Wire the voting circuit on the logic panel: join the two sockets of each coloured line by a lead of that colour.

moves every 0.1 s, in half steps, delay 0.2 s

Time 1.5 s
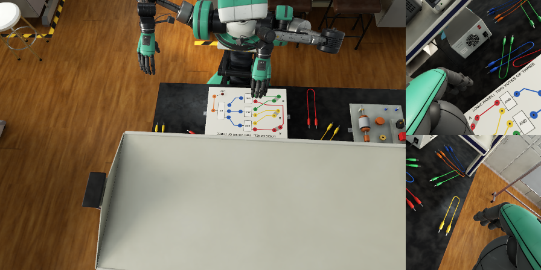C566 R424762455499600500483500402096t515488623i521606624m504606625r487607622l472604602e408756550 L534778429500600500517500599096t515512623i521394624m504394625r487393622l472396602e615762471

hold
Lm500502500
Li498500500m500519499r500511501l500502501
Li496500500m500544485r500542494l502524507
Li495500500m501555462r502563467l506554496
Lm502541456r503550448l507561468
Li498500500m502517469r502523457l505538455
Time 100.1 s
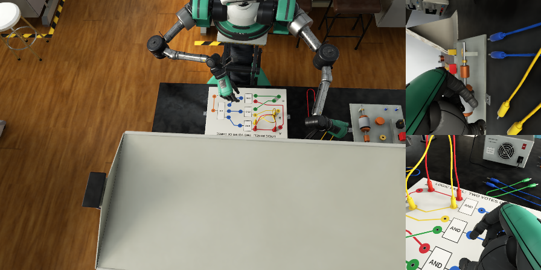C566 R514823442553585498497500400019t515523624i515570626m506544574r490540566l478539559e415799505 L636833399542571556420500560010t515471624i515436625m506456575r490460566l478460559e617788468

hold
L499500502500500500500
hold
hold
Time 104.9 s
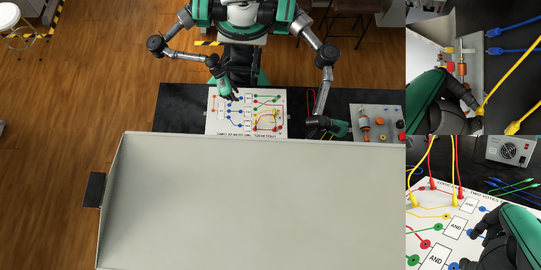C566 R514823443553585499499500400019t515523624i515570626m506544574r490540566l478539559e414799507 L636832400540574554421497561001t515465625i516443626m507455563r490457556l478458551e619788469

L505386509485516532500t502485495i503516494e546456539
L507386508484516530500t502482494i503518493
L505386507482514532500t502480493i504520492
L507386508482514532500t502482494i503518493l500500499
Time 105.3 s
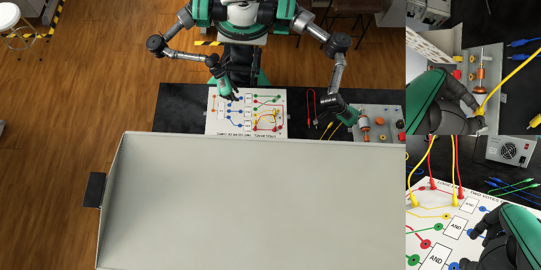C566 R514823443553585499499500400019t515523624i515570626m506544574r490540566l478539559e414799507 L637810401528587541430489570000t515465625i516443626m507455563r490457556l478458551e630780477

L507388508484516530500t501489496i500512495m500499499
L507388508484516530500t503489496i498513495
L507388508484516530500
L507388508484516530500i502512496e496458502
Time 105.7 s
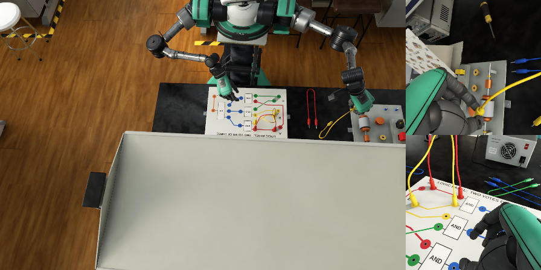C566 R514823443553585499499499400019t515523624i515570626m506544574r490540566l478539559e414799507 L638787402511596527441484579001t514464624i516443626m507455562r490457556l478458551e634774482

L499392512482516529500
L489398517482518529500
L471416528483522528500
L450432537484524523500
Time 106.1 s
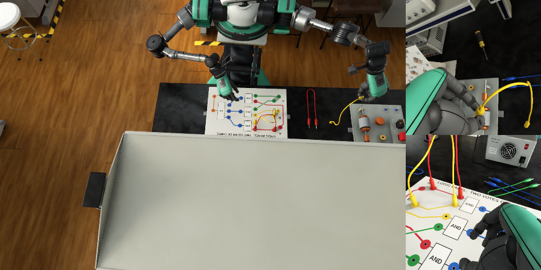C566 R514823443553585499499499400019t515523624i515570626m506544574r490540566l478539559e414799507 L637765403492599515455483587001t516465624i516443626m507454562r490457556l478458550e633766483

L435450550485528522500
L425464556487530520500t501486496i502515495m500500501
L420476559488530521500t502484495i503517494e528518529
L417484560490530520500t502482494i504519493e526518531
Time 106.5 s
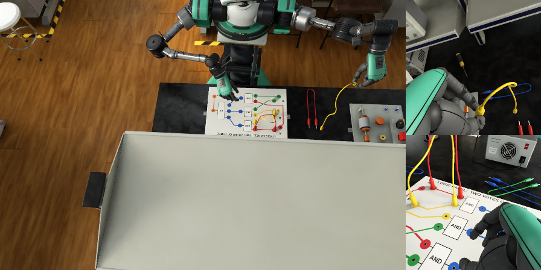C566 R514823443553585499499500400019t515523624i515570626m506544574r490540566l478539559e414799507 L626751412477597506475488596001t516464624i516443626m507454562r490457556l478458550e635764485

L413488559491530518500t502479492i504521491e523516529
L410492556495526516500t502477491i503523490
L404490551494520513500i502524489
L399492548495514509500t504476490
